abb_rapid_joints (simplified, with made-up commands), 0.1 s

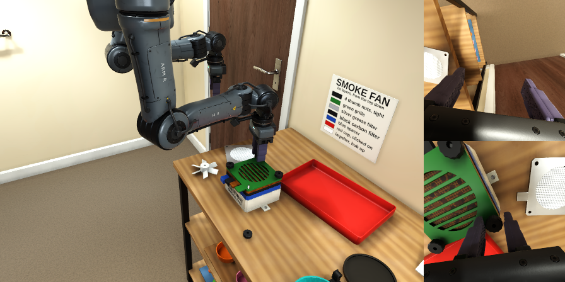R joints -3 2 -39 93 34 -89 0, 344 -51 908, 0 0 -100, -9 100 0, 32. L joints -31 -8 14 129 5 -97 -21, 240 314 991, 0 0 -100, 0 100 0, 94. Torso joints 727. Base. Camera 89 -836 1482, 10 84 -54, 99 -12 0
T_ROB_R: MoveAbsJ [-2.8,2.0,-39.4,93.2,33.9,-89.5,0.3], v10, fine, tool0;
T_ROB_R: g_MoveTo 32.5;
T_ROB_L: MoveAbsJ [-30.7,-7.7,14.0,128.9,5.3,-97.3,-21.2], v10, fine, tool0;
T_ROB_L: g_MoveTo 94.0;
Set_torso [727.3];
Set_base [0.0,0.0,0.0];

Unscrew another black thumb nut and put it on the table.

T_ROB_R: MoveAbsJ [-1.2,0.4,-42.0,90.8,51.3,-89.3,14.4], v150, fine, tool0;
Set_base [0.0,0.2,0.0];
